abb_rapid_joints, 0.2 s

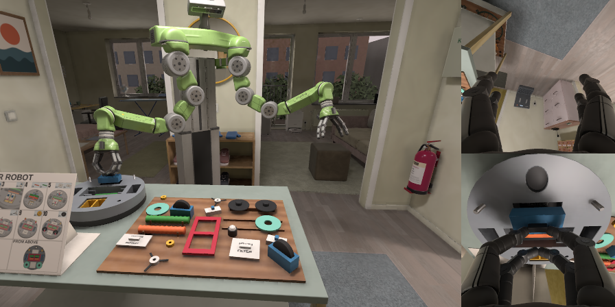R joints 95 -27 54 81 156 122 -13, 116 -568 124, 30 -19 -93, 50 87 -1, 26, tips 18 -21 147, 18 21 146, -18 6 142, -18 -6 142. L joints 37 11 39 69 155 129 -5, 549 455 221, 41 -14 -90, 32 95 0, 126, tips 18 74 147, 18 -74 147, -18 -74 147, -18 74 147. Torso joints 788. Base. Camera 1175 -658 506, -77 55 -31, 59 81 -1
T_ROB_R: MoveAbsJ [95.2,-27.0,54.3,80.5,156.4,121.6,-13.0], vmax, fine, tool0;
T_ROB_R: g_MoveTo 25.6;
T_ROB_R: Set_thumb [18.3,-21.0,146.6];
T_ROB_R: Set_index [18.4,20.6,146.4];
T_ROB_R: Set_middle [-18.4,6.0,141.6];
T_ROB_R: Set_ring [-18.4,-6.0,141.7];
T_ROB_L: MoveAbsJ [36.9,11.2,39.0,68.6,154.7,129.0,-4.6], vmax, fine, tool0;
T_ROB_L: g_MoveTo 126.1;
T_ROB_L: Set_thumb [18.4,74.0,146.6];
T_ROB_L: Set_index [18.4,-74.0,146.6];
T_ROB_L: Set_middle [-18.4,-74.0,146.6];
T_ROB_L: Set_ring [-18.4,74.1,146.5];
Set_torso [788.0];
Set_base [0.0,0.0,0.0];

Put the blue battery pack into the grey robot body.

T_ROB_R: MoveAbsJ [93.8,-26.7,54.7,79.9,153.9,122.2,-11.9], vmax, fine, tool0;
T_ROB_R: g_MoveTo 11.0;
T_ROB_R: Set_thumb [18.3,-5.0,140.5];
T_ROB_R: Set_index [18.4,-3.0,137.2];
T_ROB_R: Set_middle [-18.4,-0.7,138.6];
T_ROB_R: Set_ring [-18.4,1.1,138.7];
Set_base [-0.1,-0.2,0.0];
